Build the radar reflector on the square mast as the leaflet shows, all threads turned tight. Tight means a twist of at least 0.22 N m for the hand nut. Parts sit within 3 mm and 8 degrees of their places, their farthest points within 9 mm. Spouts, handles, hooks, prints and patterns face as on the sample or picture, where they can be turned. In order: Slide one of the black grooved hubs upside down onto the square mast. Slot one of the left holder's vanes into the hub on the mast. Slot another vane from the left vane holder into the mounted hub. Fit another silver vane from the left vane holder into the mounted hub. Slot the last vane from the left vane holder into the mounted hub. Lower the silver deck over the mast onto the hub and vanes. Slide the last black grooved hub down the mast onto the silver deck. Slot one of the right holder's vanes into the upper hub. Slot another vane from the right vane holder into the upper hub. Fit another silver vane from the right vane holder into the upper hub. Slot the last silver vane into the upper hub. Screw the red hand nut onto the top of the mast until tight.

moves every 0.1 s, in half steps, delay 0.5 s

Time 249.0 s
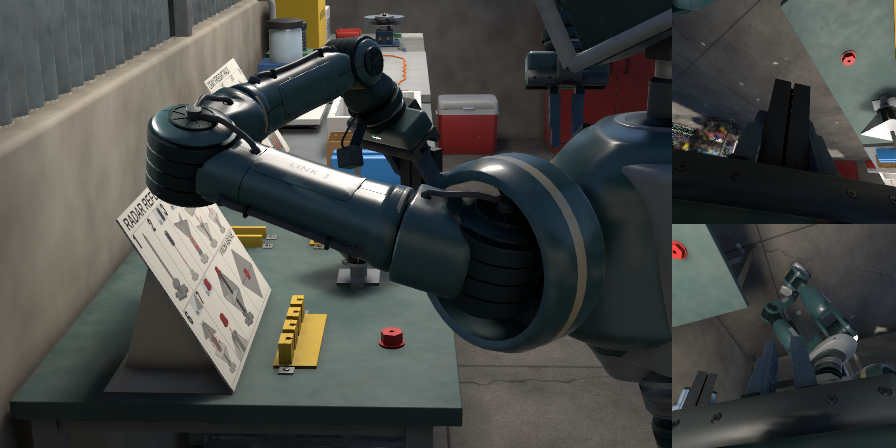C517 R581580603497594467600500492017e650560617 L531587578544581538435499576039e467556495

B501458544
B500457544
B500458543
B500459543
B501459542
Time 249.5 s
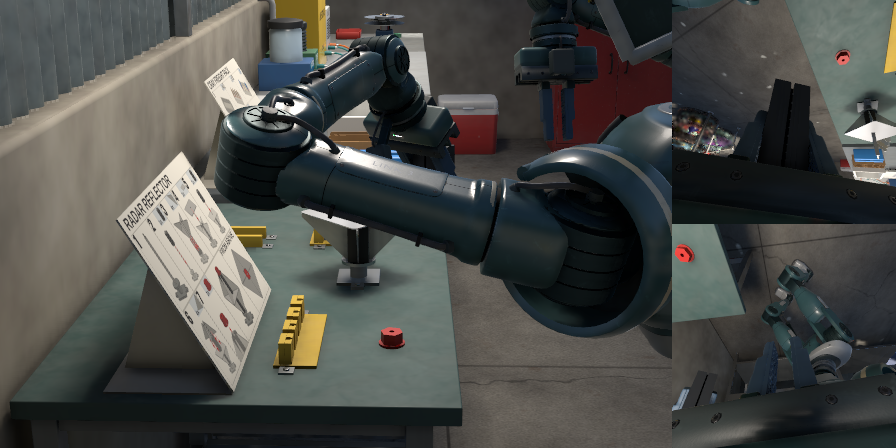C517 R580580616502594467600500508017e647560640 L535587582537581545424499565039e485556490

B501460542
B500461541
B500462540
B500463538
B500464537
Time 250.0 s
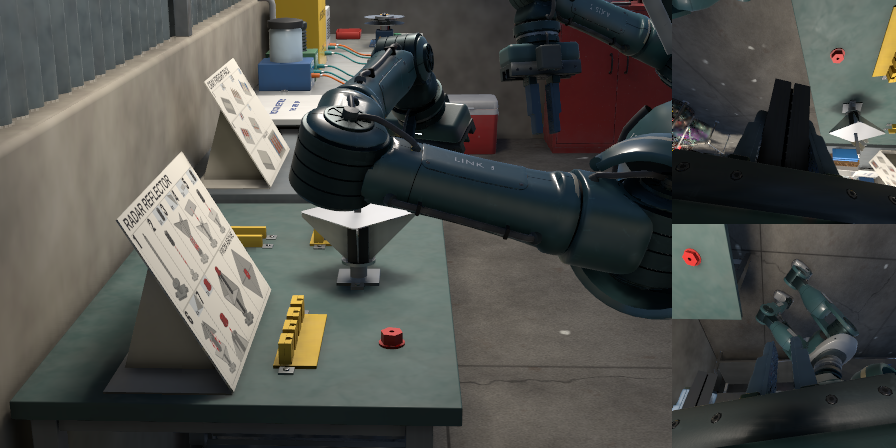C517 R578580628507594468597500524017e640560662 L538587588530581550415499552039e503556489

B500465536
B500467535
B500468533
B500470531
B500472529
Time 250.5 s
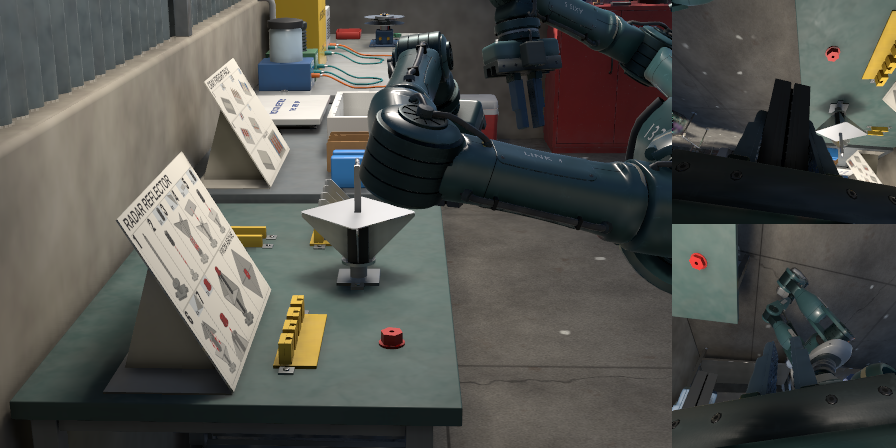C517 R574580638512594469593500537017e630560681 L541587593523581554408500539039e520556490

B500474527
B500476525
B500478523
B500480521
B500482519
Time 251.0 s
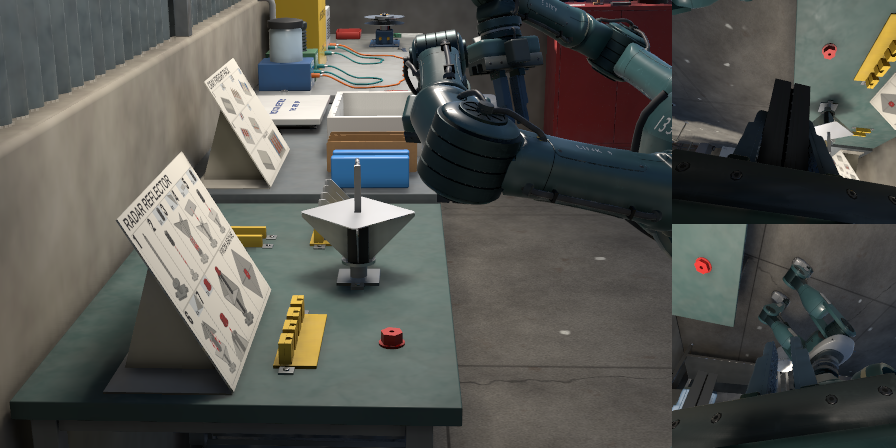C517 R570580646515594471588500548017e620560695 L542587597516581556404499528039e534556492

B500484516
B499487513
B499489511
B500492509
B500494506
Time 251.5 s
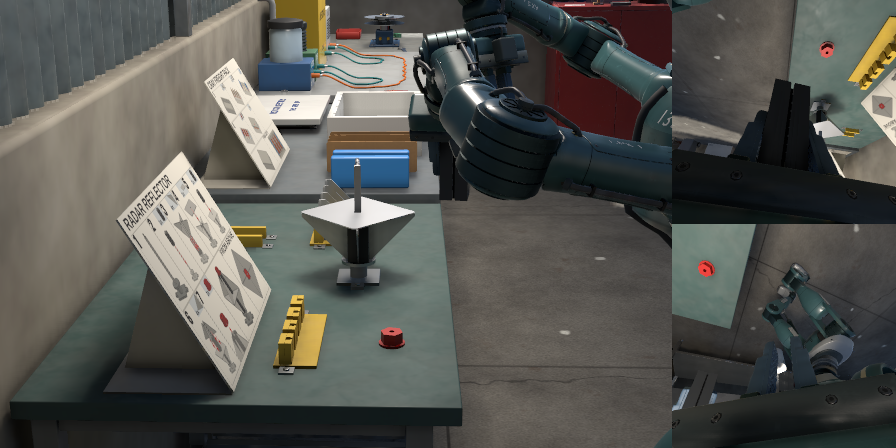C517 R566580651518594472584500555017e613560704 L542587601511581557402500520039e543556495

B500497503
hold
B501498501
B502495501
B504491501
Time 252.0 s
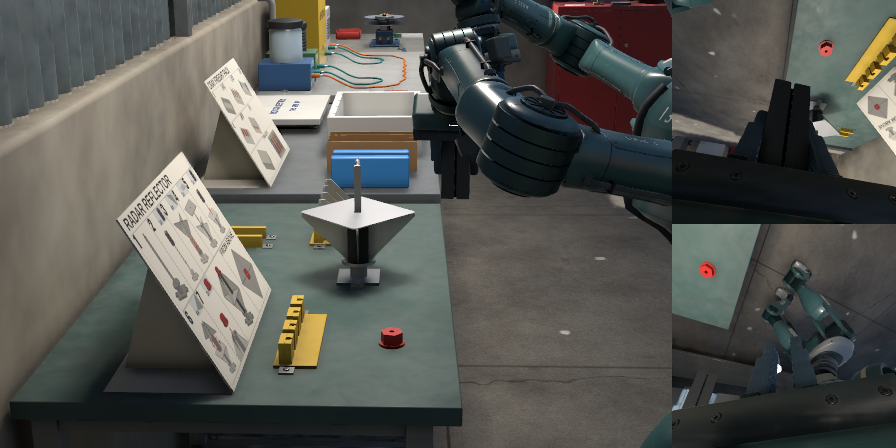C517 R564580654519594473581500558017e609560709 L543587602509581557401500517039e547556497

B505488501
B506484501
B507482502
B508479502
B509476503
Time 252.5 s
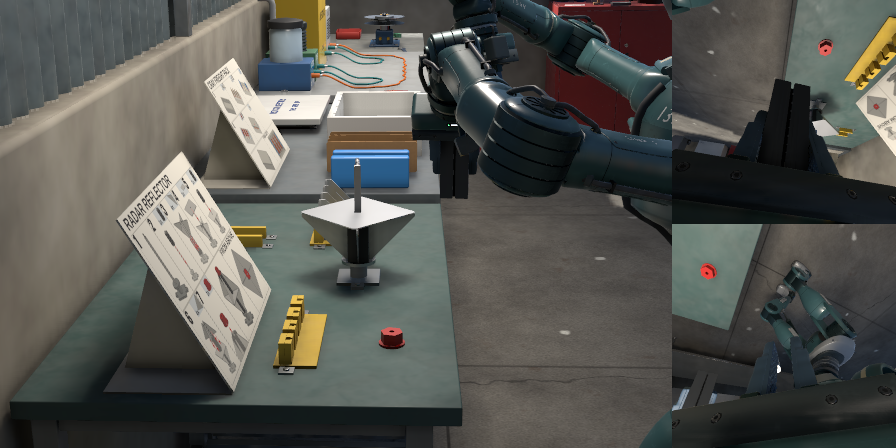C517 R564580656519594473581500558017e608560711 L542587604509581558401499516039e547556499

B510473503
B512471503
B512469503
B513467503
B514465504
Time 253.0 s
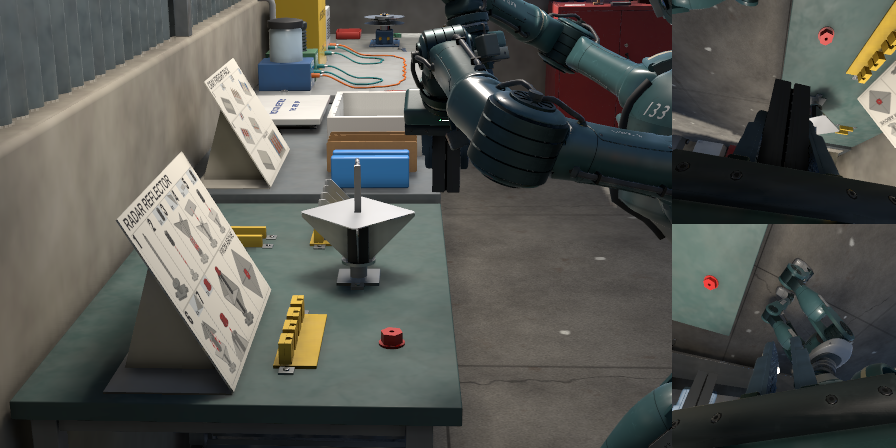C517 R561580665519595473581500559017e605560721 L540587613509581558401500516039e545556508

B515464504
B515462504
B515461504
B516460504
B516459504
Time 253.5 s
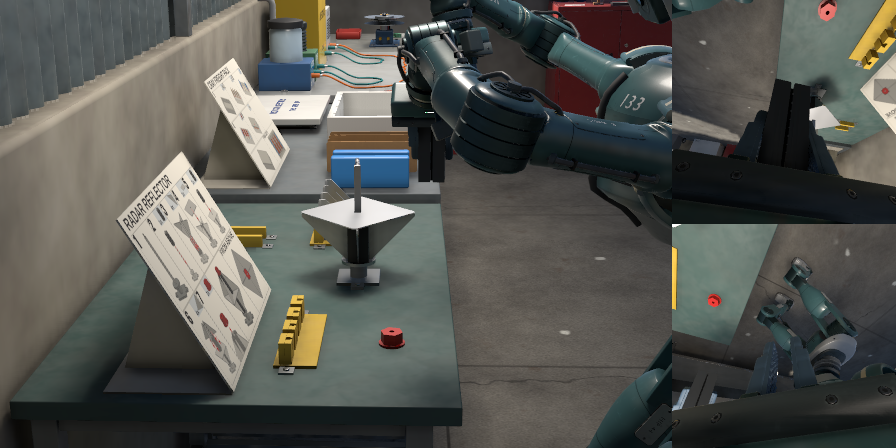C517 R556580682519594474580500560017e600560738 L536587630508581558401499514039e542556525

B516459504
B516459505
B517459505
B516459504
B516460504
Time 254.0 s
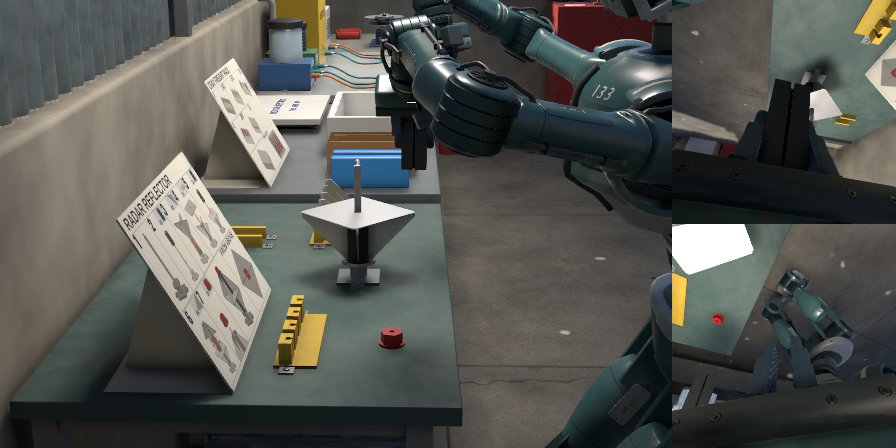C517 R550580702520594474579500561017e593560759 L530587650507581558401500513039e538556545

B515460504
B515461504
B515463504
B514465504
B513467504
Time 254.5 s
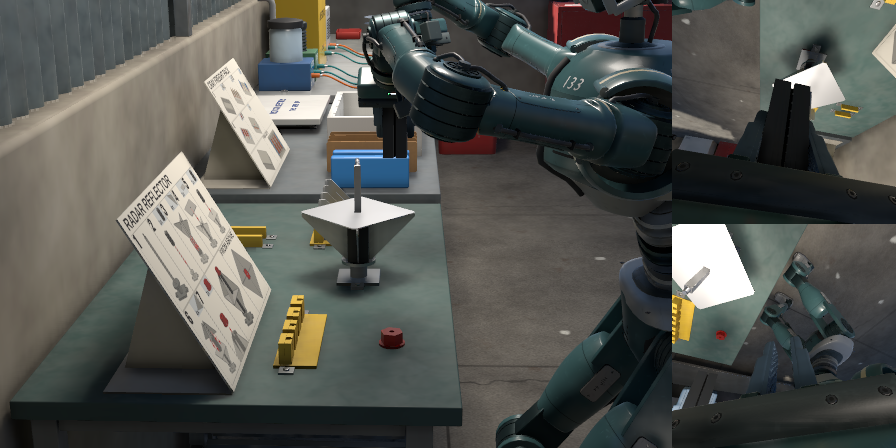C517 R543580723520594474578500562017e585560780 L524587670506581558401500511039e534556566

B512469503
B512471503
B511474503
B509476502
B508479502
